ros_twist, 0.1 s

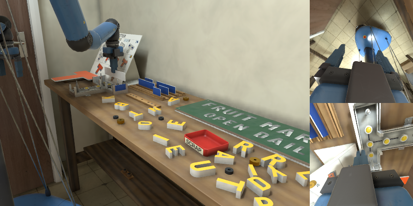R 551 -133 89, 0 0 -100, -87 49 0, 2. L 229 231 106, 0 0 -100, 10 -100 0, 94. Base. Camera -595 -892 360, 86 40 -32, 41 -91 -1

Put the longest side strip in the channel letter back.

right_twist: {linear: {x: -0.001, y: -0.003, z: -0.009}, angular: {x: 0.00, y: 0.00, z: 0.00}}
right_gripper: {position: 0.000}
left_twist: {linear: {x: 0.000, y: 0.000, z: 0.000}, angular: {x: 0.00, y: 0.00, z: 0.00}}
left_gripper: {position: 0.094}
cmd_vel: {linear: {x: 0.000, y: 0.000}, angular: {z: 0.00}}
